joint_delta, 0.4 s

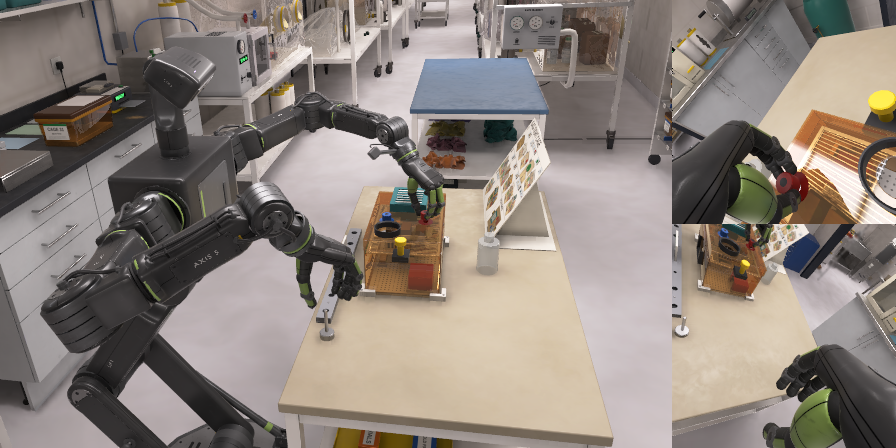R joints 111 79 -86 109 113 -76 -17, 412 -309 1113, -1 0 -100, 65 76 0, 38, tips 15 20 124, 21 74 125, 4 73 125, -12 74 122, -28 76 109. L joints 104 61 -103 99 92 -49 9, 543 257 1007, 3 -3 -100, -87 50 -4, 15, tips 15 -31 124, 24 -59 125, 6 -62 125, -10 -43 56, -22 -42 51. Torso joints 409. Base. Camera 625 -1154 1665, -20 88 -44, 98 19 -5

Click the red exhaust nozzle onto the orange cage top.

R500500500500500500500501t500500500i500500500m500500500l500500501 L494500498499499501499485t501483494i499506498m500511495r500500500l501500500 B500500500
